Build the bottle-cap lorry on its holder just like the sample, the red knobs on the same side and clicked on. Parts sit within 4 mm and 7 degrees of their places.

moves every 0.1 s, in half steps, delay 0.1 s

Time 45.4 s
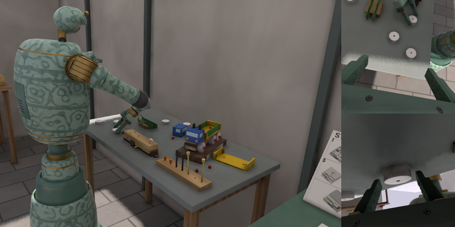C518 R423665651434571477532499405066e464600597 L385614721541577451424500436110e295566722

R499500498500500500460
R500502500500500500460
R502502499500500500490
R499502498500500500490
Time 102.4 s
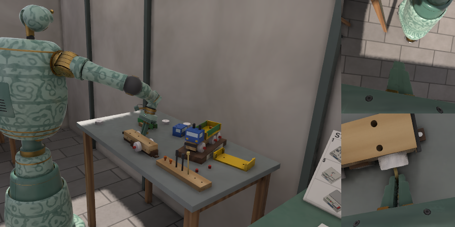C518 R466663632476595479438501578005e457579583 L289615726520594472419500442000e220568699

R495500494500500500519
hold
hold
hold
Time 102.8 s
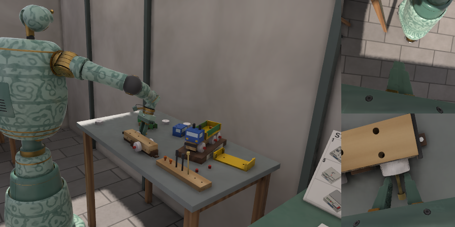C518 R464663631476595479438501578024e458578581 L289615726520594472419500442000e220568699

R501502502
R511504508505500493500
R521504516514500482500
R532504524521500474500
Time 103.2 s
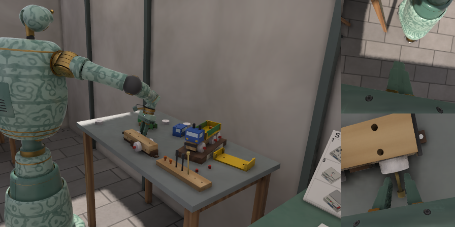C518 R466663632479596482438501578024e457579581 L289615726520594472419500442000e220568699

R539504530523500471500
R536502527521500474500
R526502521514502480476
R514502511510502488500
